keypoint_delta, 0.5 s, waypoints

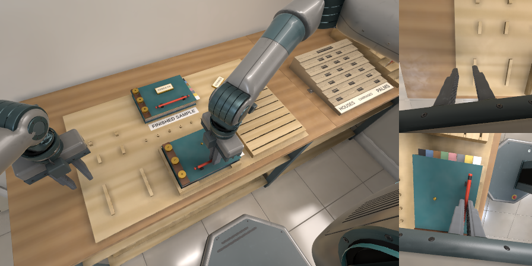R 83 607 294, 0 100 0, 47 0 -88, 7. L -283 574 206, 0 100 0, 80 0 60, 33. Base. Camera 695, 5 84 53, 100 -6 0

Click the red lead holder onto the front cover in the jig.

R499509502504501493497501505 L500500500 B500500500
